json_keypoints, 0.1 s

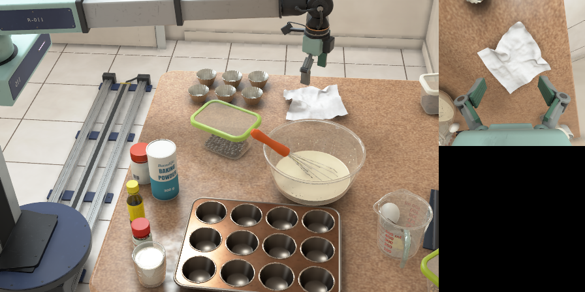R 987 30 1009, 0 0 -100, 42 91 0, 96. Base. Camera 933 -1505 1988, -11 77 -63, 99 12 -3
{"arm": {"points": [987.5, 30.2, 1129.2, 962.7, -22.1, 1009.2, 1011.8, 83.0, 1009.3]}, "base": [0.0, 0.0, 0.000]}

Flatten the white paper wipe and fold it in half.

{"arm": {"points": [986.9, 31.0, 1127.2, 961.7, -17.8, 1007.2, 1011.7, 80.2, 1007.3]}}
